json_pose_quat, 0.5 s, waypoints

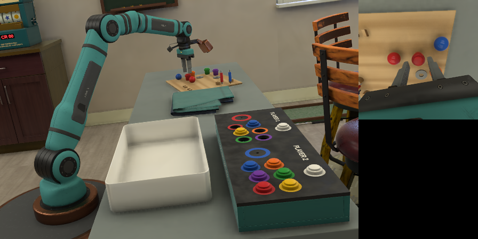R 721 616 804, 0 0 -100, -34 94 0, 45. Base. Camera 393 -1473 1238, 11 94 -32, 98 -16 -12
{"arm": {"position": [0.721, 0.616, 0.804], "rotation": [0.001, -0.173, 0.985, -0.001], "gripper": 0.045}, "base": [0.000, 0.000, 0.000]}

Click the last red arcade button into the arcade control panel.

{"arm": {"position": [0.721, 0.616, 0.786]}}
